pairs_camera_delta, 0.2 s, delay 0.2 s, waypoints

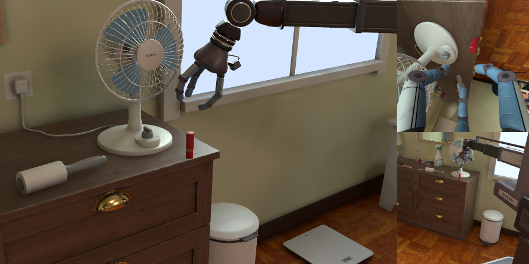R -18 -88 1295, -47 82 32, 16 43 -89, 53, tips 0 -34 147, 30 17 147, -30 17 147. Camera 1361, 3 -93 -37

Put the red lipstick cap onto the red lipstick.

position x=+0 y=-4 z=-2 rotation rx=+0.1 ry=+0.2 rz=-0.5 grip=-1 thumb thumb_x=+0 thumb_y=+0 thumb_z=+0 index index_x=+0 index_y=+1 index_z=+0 middle middle_x=+0 middle_y=+0 middle_z=+0
